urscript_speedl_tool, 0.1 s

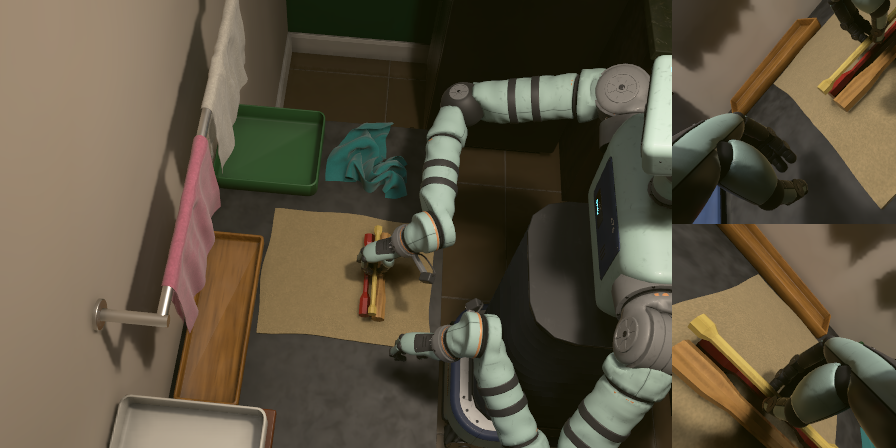R 102 1416 636, 0 100 0, -99 0 11, 5, tips 13 30 104, 18 47 105, 4 48 105. L 167 1388 445, 0 100 0, 99 0 -11, 18, tips 12 -24 104, 18 -54 105, 4 -54 105. Base. Camera 1471, 1 89 46, 100 -2 0

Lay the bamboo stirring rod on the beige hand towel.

speedl(in_tool([-0.004, 0.004, 0.008, 0.00, 0.00, 0.00]), a=5) # right
rq_move(255) # right
set_thumb([0.000, 0.000, 0.000]) # right
set_index([0.000, 0.000, 0.000]) # right
set_middle([0.000, 0.000, 0.000]) # right
speedl(in_tool([0.000, 0.000, 0.000, 0.00, 0.00, 0.00]), a=5) # left
rq_move(199) # left
set_thumb([0.000, 0.000, 0.000]) # left
set_index([0.000, 0.000, 0.000]) # left
set_middle([0.000, 0.000, 0.000]) # left
set_base([0.000, 0.000, 0.00])
